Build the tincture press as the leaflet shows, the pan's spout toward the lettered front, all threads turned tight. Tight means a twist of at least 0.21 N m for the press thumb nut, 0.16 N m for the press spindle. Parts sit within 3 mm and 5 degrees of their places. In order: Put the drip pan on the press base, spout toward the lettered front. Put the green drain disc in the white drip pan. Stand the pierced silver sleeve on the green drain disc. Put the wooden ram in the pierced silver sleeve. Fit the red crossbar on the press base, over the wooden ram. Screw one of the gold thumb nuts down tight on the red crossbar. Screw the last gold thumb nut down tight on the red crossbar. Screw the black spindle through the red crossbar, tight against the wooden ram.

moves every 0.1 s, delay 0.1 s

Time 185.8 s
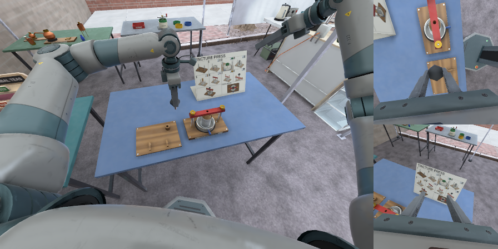C553 R592562416464571561586500551071e631562306 L492608367500600500537500407044e413548344

L557496505501447500500
L556500505501447499500
L557503505501447499500
L555507505501448499500
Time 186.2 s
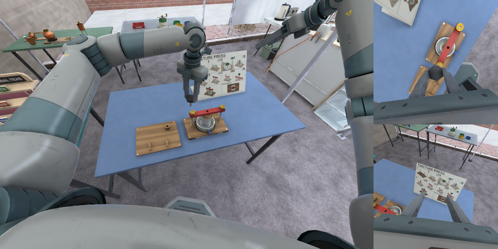C553 R592562416464571561586500551071e631562306 L512607369499600499586500448044e432546348

L549512504501453500500
L540516503501461500500
L526518501501474499500
L512518500501487499500
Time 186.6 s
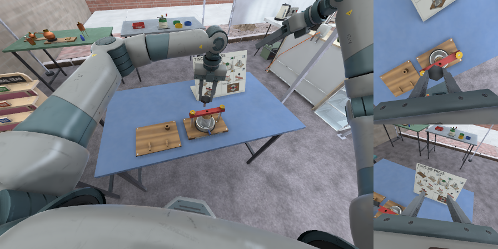C553 R592562416464571561586500551071e631562306 L529611371499600500600501501044e447549349

L503513499
L499509499500499500500
hold
hold
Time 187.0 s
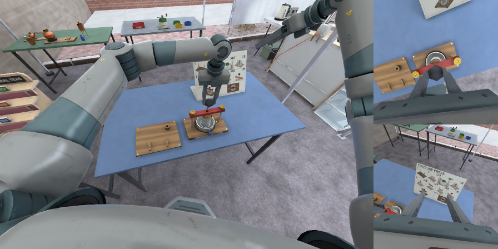C553 R592562416464571561586500551071e631562306 L531616371500600500600500508044e449551349

hold
hold
hold
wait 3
L498499499
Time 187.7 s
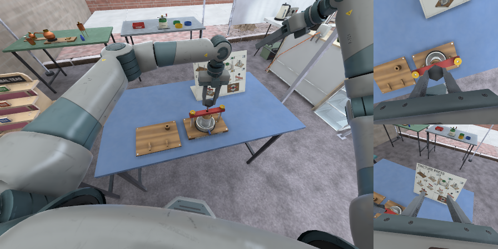C553 R592562416464571561586500551071e631562306 L531617371499600500600501508044e448551349

hold
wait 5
L498500499
L498502498500500499500
L498504498
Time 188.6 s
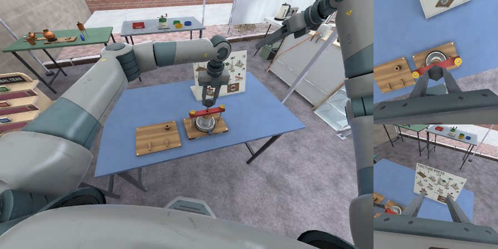C553 R592562416464571561586500551071e631562306 L530617371499600500600501508044e448551349

L499505498
L499505499
L499505499
L499505499
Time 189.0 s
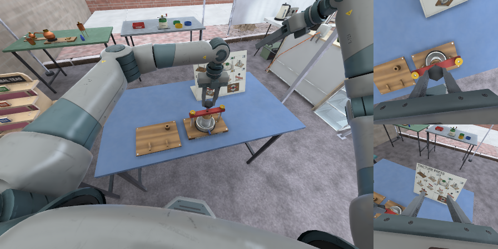C553 R592562416464571561586500551071e631562306 L530619371500600500600500508044e448553349

L499504499
L498504499
L498499499
hold
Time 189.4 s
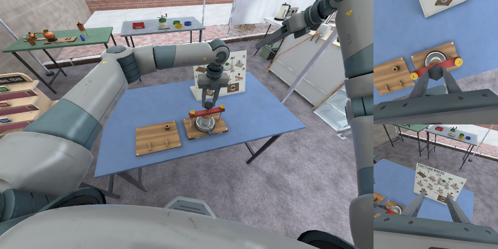C553 R592562416464571561586500551071e631562306 L531620371500600500600500508044e448553349

hold
hold
hold
hold
L497499499500521500500
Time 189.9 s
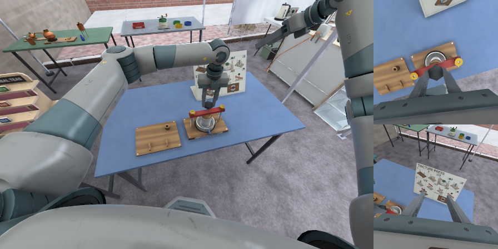C553 R592562416464571561586500551071e631562306 L531620371500600500600500508044e448553349

L497499500500543500500
L496499500500560500500
L496499500500564500500
L497499501500565500500
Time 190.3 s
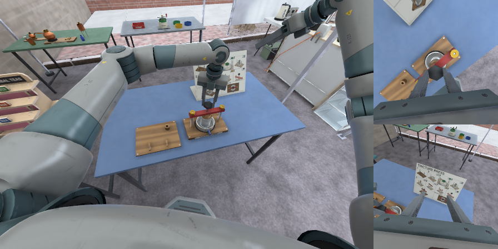C553 R592562416464571561586500551071e630562306 L530620371500600500587500451044e447553349

L497499501500565500500
L497499501501565500500
L497499502501564500500
L497499502501564500500
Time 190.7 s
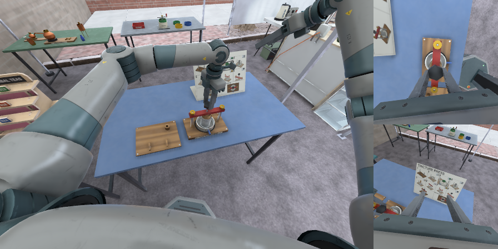C553 R592562416464571561586500551071e630562306 L530620371500600499527499404044e448553349

L498499502501565500500
L498499502501565500500
L499499502501565500500
L499499502501565500500
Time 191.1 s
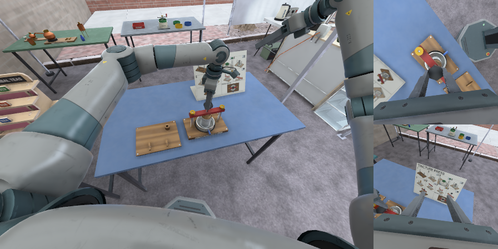C553 R592562416464571561586500551071e631562306 L531620371500600499451499413044e448553349

L499499502501565500500
L499499502501565500500
L500499502501564500500
L500499501501564499500
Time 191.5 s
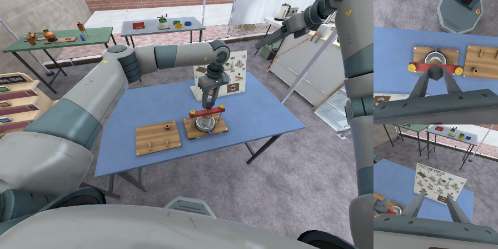C553 R592562416464571561586500551071e631562306 L531620371500600499404499472044e449553349

L500499501501565499500
L500499501501565499500
L500499500500565499500
L500499500500565499500
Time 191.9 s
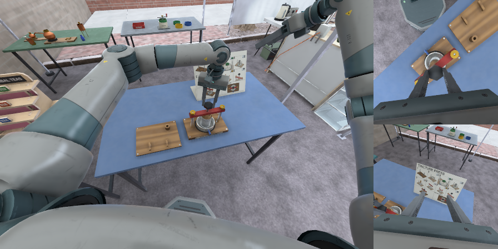C553 R592562416464571561586500551071e631562306 L531620371499600500412500548044e449552349

L500499500500561499500
L500499500500543499500
L500499500500522499500
hold
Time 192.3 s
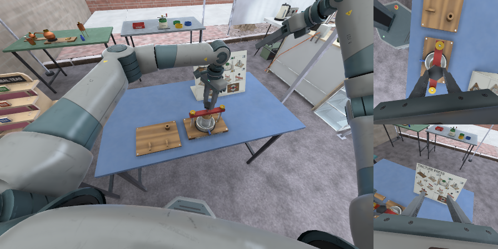C553 R592562416464571561586500551071e631562306 L531620371499600500451500587044e449552349

hold
hold
L499499499500500500500
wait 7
L499499499500500500516
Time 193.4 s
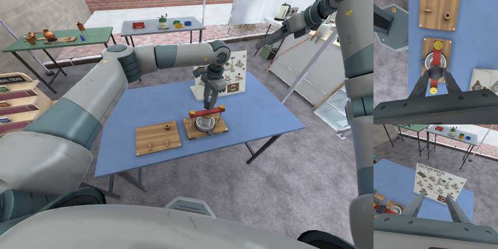C553 R592562416464571561586500551071e631562306 L531620371499600500452500588044e449552349

hold
hold
L499499499500487499500
L500499499500465499500
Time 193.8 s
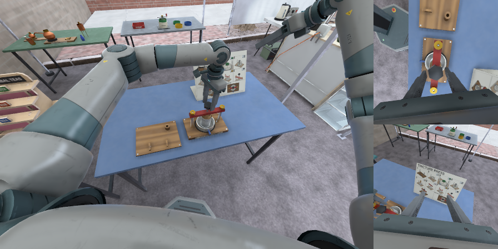C553 R592562416464571561586500551071e631562306 L531620371499600500452500588060e449552349

L500499500500446499500
L499499499500437500500
L499499499500434500500
L499499499500434500500
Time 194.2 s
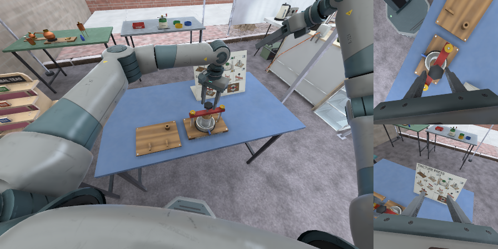C553 R592562416464571561586500551071e631562306 L531620371500600500410500543060e449553349

L499499499500434500500
L498499499500434500500
L498499499500434500500
L498499499500434499500
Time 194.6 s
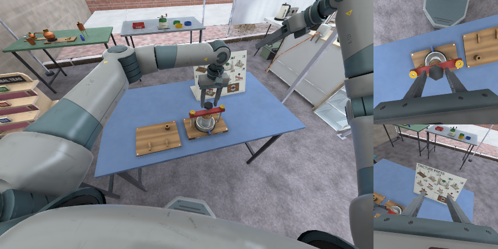C553 R592562416464571561586500551071e631562306 L531620371500600500407500464060e449553349

L499499499500434499500
L499499499500433499500
L499499499500434500500
L499499499500434500500
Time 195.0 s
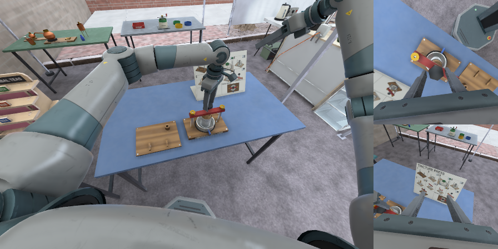C553 R592562416464571561586500551071e631562306 L531620371500600500461500408060e448554349

L499499499500434500500
L498499499500434500500
L498499499500434500500
L498499499500434500500
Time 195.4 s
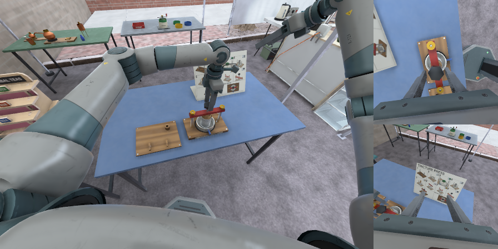C553 R592562416464571561586500551071e631562306 L531620371500600500539500408060e448554349

L499499499500434500500
L499499499500434500500
L499499499500434500500
L498499499500434500500
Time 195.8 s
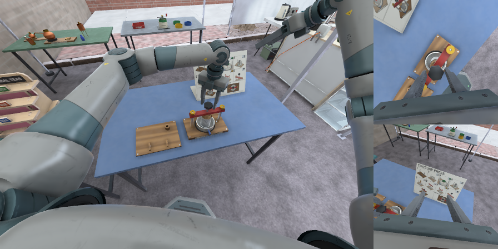C553 R592562416464571561586500551071e631562306 L531620371500600500594500465060e448555349

L498499499501434500500
L498499500501434500500
L499499499500434500500
L499499499500434500500
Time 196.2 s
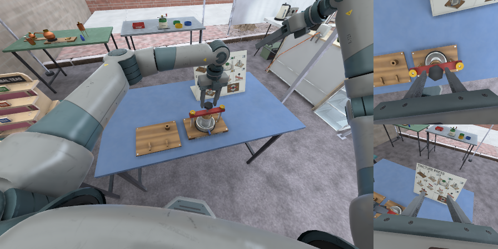C553 R592562416464571561586500551071e631562306 L531620371500600500590500543060e448556349

L499499499500447500500
L499499499500469500500
hold
L499499499500498500480
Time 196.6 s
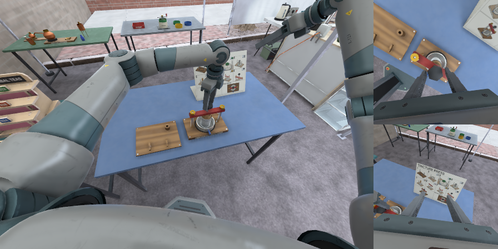C553 R592562416464571561586500551071e631562306 L531620371500600500553500585060e448556349

hold
hold
L499499500
hold
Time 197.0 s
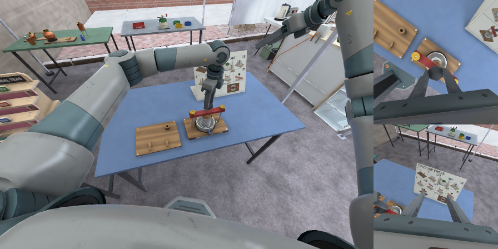C553 R592562416464571561586500551071e631562306 L531620371500600500553500585044e449556349

L499499500500514499495
L499499500500536499500
L499499500500555500500
L499499500500564500500
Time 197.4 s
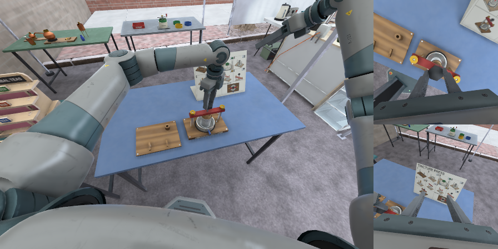C553 R592562416464571561586500551071e631562306 L531620371500600500578500563044e449556349

L499499500500566499500
L499499499500566499500
L499499499500566500500
L499499499500566500500
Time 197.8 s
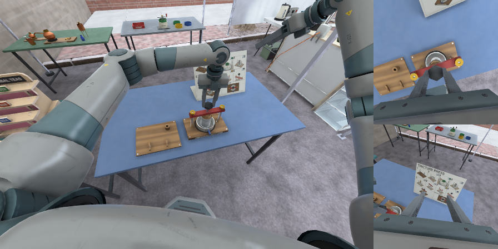C553 R592562416464571561586500551071e631562306 L531620371500600500599500488044e448555349

L499499499500566500500
L498499499500566500500
L498499500500566500500
L498499500500567500500
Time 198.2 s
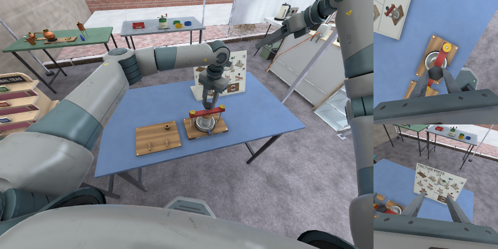C553 R592562416464571561586500551071e631562306 L531621371500600500560500420044e448555349

L498499500500567500500
L498499500500566500500
L498499500500566500500
L498499500500566500500
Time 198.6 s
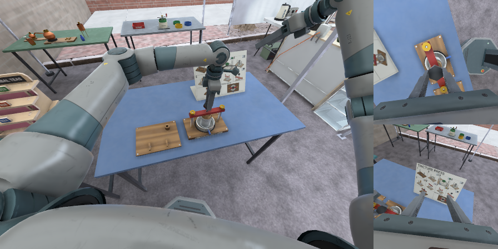C553 R592562416464571561586500551071e631562306 L531621371500600500483500401044e448554349

L498499500500566500500
L498499501500566500500
L498499501500566500500
L498499501500566500500
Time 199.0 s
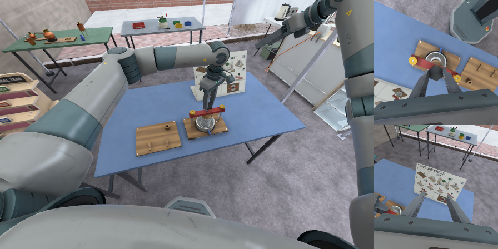C553 R592562416464571561586500551071e631562306 L531621371500600500417500444044e448554349

L498499501500566500500
L498499501501566500500
L498499501501567500500
L498499501501567500500
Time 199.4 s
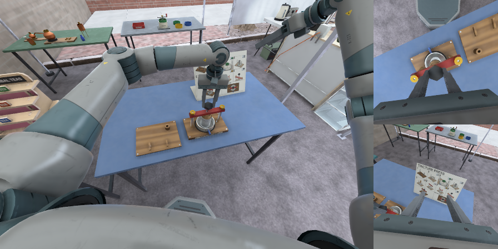C553 R592562416464571561586500551071e631562306 L531621371500600500402500521044e448554349

L499499501501566500500
L499499501501566500500
L499499501501552500500
L499499501501531500500
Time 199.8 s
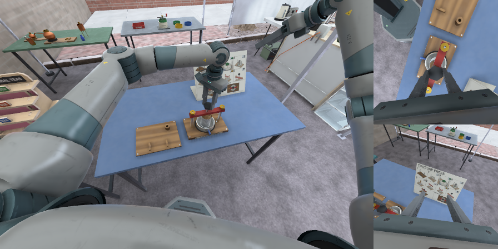C553 R592562416464571561586500551071e631562306 L531621371500600500445500583044e448553349

hold
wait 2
L499499499500500500500
hold
hold
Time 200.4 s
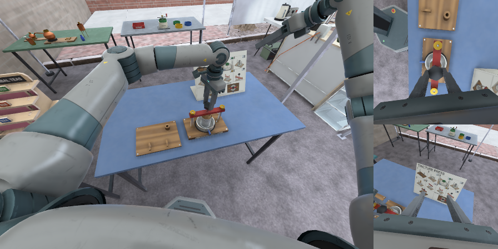C553 R592562416464571561586500551071e631562306 L531621371500600500454500589044e448553349

hold
hold
L499499499500500500516
hold
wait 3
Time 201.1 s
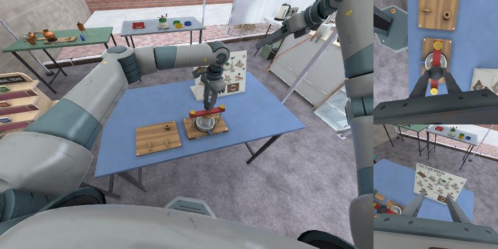C553 R592562416464571561586500551071e631562306 L531621371500600500454500589060e448553349

hold
L499499499500490500500
L499499500501469500500
L499499501501450500500
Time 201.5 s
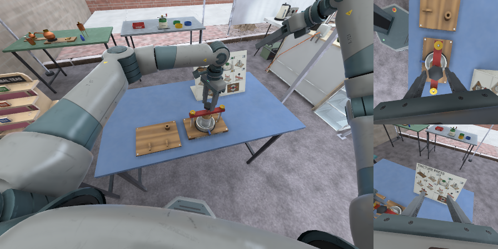C553 R592562416464571561586500551071e631562306 L531621371500600500443500582060e448553349

L499499500500439500500
L499499499500436499500
L499499499500434499500
L499499499500434500500
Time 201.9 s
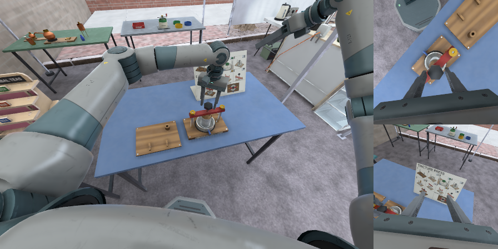C553 R592562416464571561586500551071e631562306 L531621371500600500402500520060e448554349

L499499499500434500500
L499499499500434500500
L498499499500434500500
L498499499500434500500
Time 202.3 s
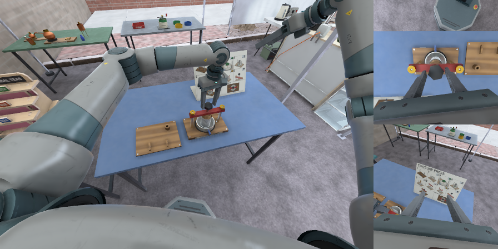C553 R592562416464571561586500551071e631562306 L531621371500600500417500444060e448554349

L498499499500434500500
L499499499500434500500
L499499499501434500500
L499499499501433500500
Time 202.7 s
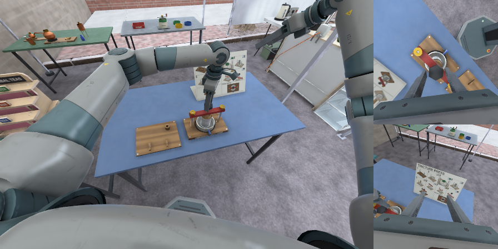C553 R592562416464571561586500551071e631562306 L531621371500600500483499401060e449555349

L499499499501433499500
L499499499500434499500
L498499499500434499500
L499498498500434500500
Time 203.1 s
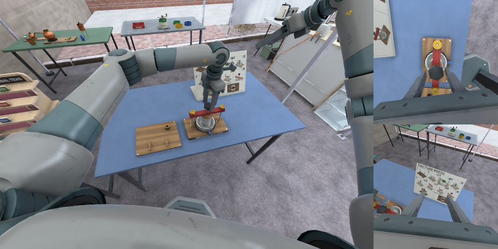C553 R592562416464571561586500551071e631562306 L531621371500600500560500420060e448556349

L499499498500434500500
L499499498500434500500
L499499499500434500500
L498499499500434500500
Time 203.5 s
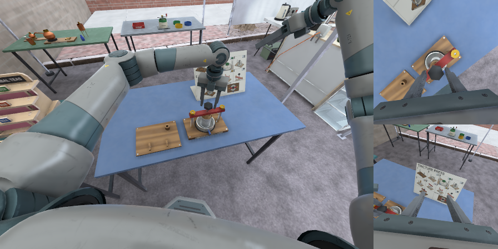C553 R592562416464571561586500551071e631562306 L531621371500600500599500488060e448556349

L499499499500434500500
L499499499500434500500
L499499499500434500500
L499499499500442500500
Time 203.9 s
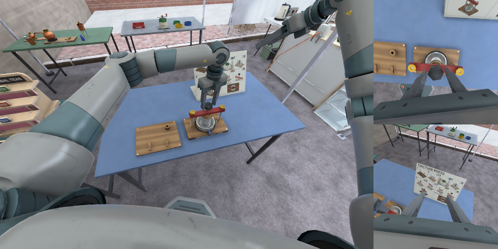C553 R592562416464571561586500551071e631562306 L531621371500600500578500563060e448558349

L498499499500463500500
L498499499500483500500
hold
L499499499500499500480
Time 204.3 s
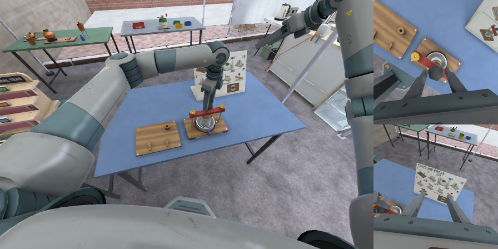C553 R592562416464571561586500551071e631562306 L531621371500600500553500585060e448558348

hold
hold
hold
L499499499500509500500
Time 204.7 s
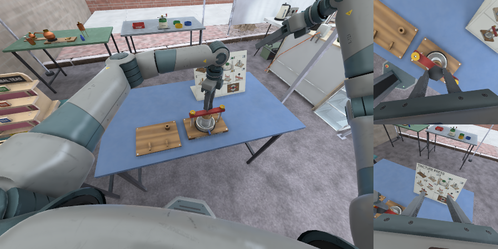C553 R592562416464571561586500551071e631562306 L531621371500600500553500585044e448558348

L499499499500529500495
L499499499500550500500
L499499499500562500500
L499499499500565500500
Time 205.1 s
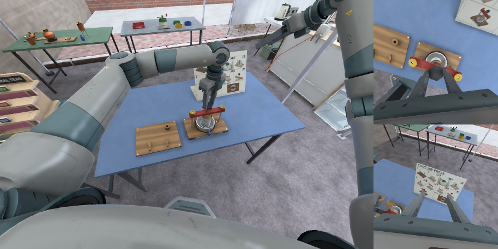C553 R592562416464571561586500551071e631562306 L531621371500600500586500551044e449557348

L499499499500566500500
L499499499500566500500
L498499499500566500500
L498499499500566500500
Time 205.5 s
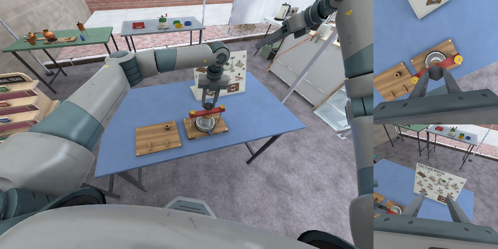C553 R592562416464571561586500551071e631562306 L531621371500600500596500473044e449556349

L498499499500566500500
L498499499500566500500
L498499499500566500500
L498499499500566500500
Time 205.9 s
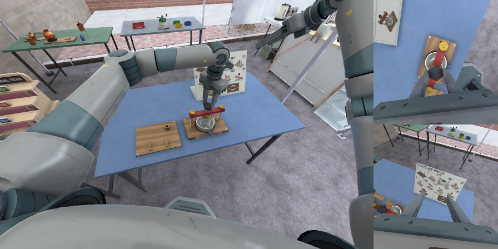C553 R592562416464571561586500551071e631562306 L531621371500600500548500412044e448556349

L497499499500566500500
L497499499500566500500
L497499500500566500500
L497499500500566500500
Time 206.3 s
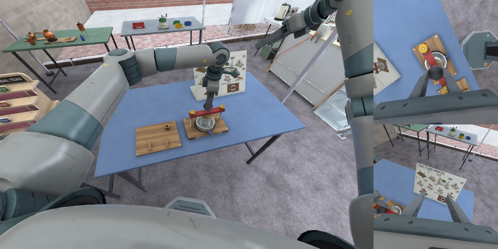C553 R592562416464571561586500551071e630562306 L531622371500600500470500405044e448555349

L497499500500566500500
L497499500500566500500
L498499500500566500500
L498499500500565500500
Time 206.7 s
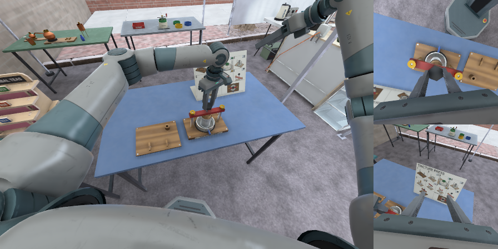C553 R592562416464571561586500551071e630562306 L531622371500600500410500456044e448555349

L498499501500565500500
L498499501501566500500
L498499501501566500500
L498499501501566500500
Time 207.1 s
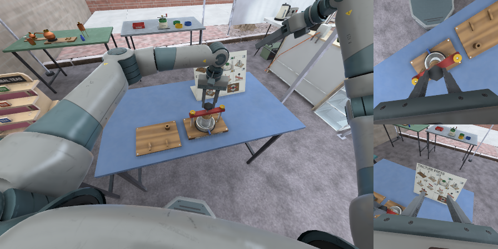C553 R592562416464571561586500551071e631562306 L531622371500600499406500533044e448554349

L499499501501566500500
L499499501501558500500
L499499500501537500500
hold
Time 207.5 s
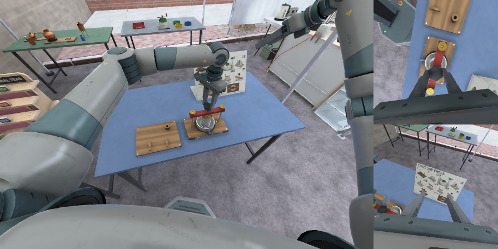C553 R592562416464571561586500551071e631562306 L531622371500600499449500586044e448554349

hold
hold
L499499500501500500516
hold
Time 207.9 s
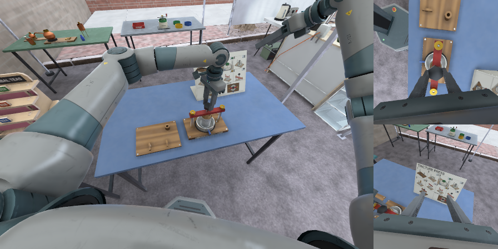C553 R592562416464571561586500551071e631562306 L531622371500600500452500588059e448554349

hold
hold
L499499499500499500500
L499499499500482500500
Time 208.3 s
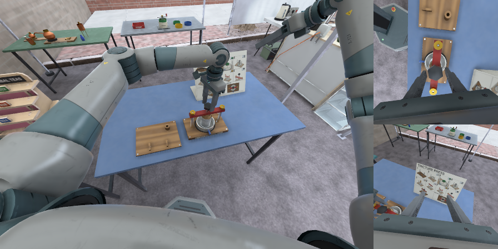C553 R592562416464571561586500551071e631562306 L531622371500600500452500587060e448554349

L499499499500460499500
L499499499500443499500
L498499499500436500500
L499499499500434500500
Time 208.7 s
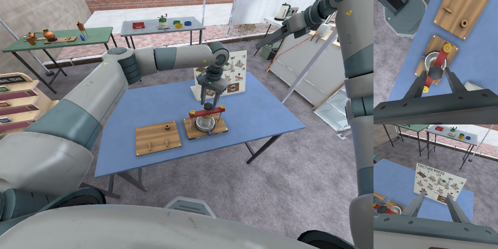C553 R592562416464571561586500551071e631562306 L531622371500600500412500547060e448554349

L499499499500434500500
L499499499500434500500
L499499499500434500500
L499499499500434500500
